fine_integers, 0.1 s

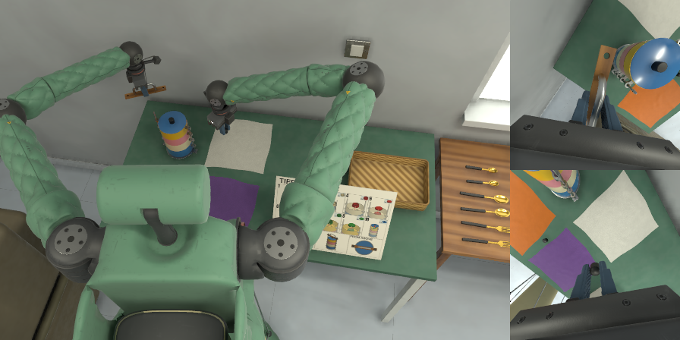R 705 -38 272, 0 0 -100, 79 -61 0, 17. L 904 297 268, 1 0 -100, -97 -26 0, 21. Base. Camera -306 -233 1672, 51 5 -86, 2 -100 -5
70487,-3806,27244,28182,13862,28,1671,90388,29655,26770,-24928,19102,-105,2096,0,0,0

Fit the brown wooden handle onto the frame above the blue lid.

70504,-3823,27237,28183,13862,31,49,87722,26849,26776,-23274,21114,-107,0,2,7,2
